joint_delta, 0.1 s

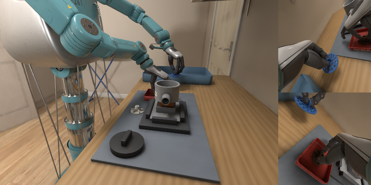R joints 39 -2 -80 70 -1 -72 80, 422 65 37, 0 0 -100, 100 0 0, 50, tips 18 24 125, 17 51 125, 5 127 121. L joints 64 51 -98 90 53 -18 22, 494 216 105, 9 -7 -99, -78 61 -11, 1, tips 15 -38 124, 22 -54 125, 4 -54 125. Torso joints 475. Base. Camera 488 -627 298, -22 91 -35, 97 23 -2

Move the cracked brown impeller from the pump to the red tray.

R500500500500501500500506t499494500i500500500 L500500500500500500500499t501481493i498511495m500508496 B500500500
